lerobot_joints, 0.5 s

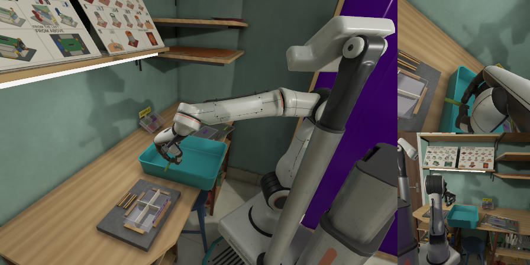R joints -53 -15 118 -53 68 27, 404 285 140, 3 -22 -98, 96 28 -4, 0, tips 25 54 155, 27 78 157, 9 64 89, -14 61 79, -31 59 73. Torso joints 316. Base. Camera -177 585 652, 69 -52 -49, -58 -81 4
{"j1.pos": -52.8, "j2.pos": -14.9, "j3.pos": 117.9, "j4.pos": -53.3, "j5.pos": 68.3, "j6.pos": 27.2, "grip.pos": 0, "thumb_x.pos": 24.8, "thumb_y.pos": 54.0, "thumb_z.pos": 154.6, "index_x.pos": 26.8, "index_y.pos": 77.6, "index_z.pos": 156.9, "middle_x.pos": 9.1, "middle_y.pos": 63.6, "middle_z.pos": 89.4, "ring_x.pos": -14.1, "ring_y.pos": 60.8, "ring_z.pos": 79.4, "little_x.pos": -31.5, "little_y.pos": 59.4, "little_z.pos": 72.6, "t1.pos": 316.3, "forward.pos": 0.0, "left.pos": 0.0, "turn_left.pos": 0.0}

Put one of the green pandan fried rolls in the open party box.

{"j1.pos": -70.6, "j2.pos": -1.4, "j3.pos": 107.7, "j4.pos": -60.4, "j5.pos": 75.7, "j6.pos": 31.4, "grip.pos": 0, "thumb_x.pos": 25.7, "thumb_y.pos": 60.0, "thumb_z.pos": 151.5, "index_x.pos": 27.7, "index_y.pos": 71.8, "index_z.pos": 154.0, "middle_x.pos": 9.1, "middle_y.pos": 63.6, "middle_z.pos": 89.9, "ring_x.pos": -14.4, "ring_y.pos": 60.6, "ring_z.pos": 79.4, "little_x.pos": -31.0, "little_y.pos": 59.4, "little_z.pos": 72.8, "t1.pos": 316.2, "forward.pos": 0.0, "left.pos": -0.1, "turn_left.pos": 0.0}
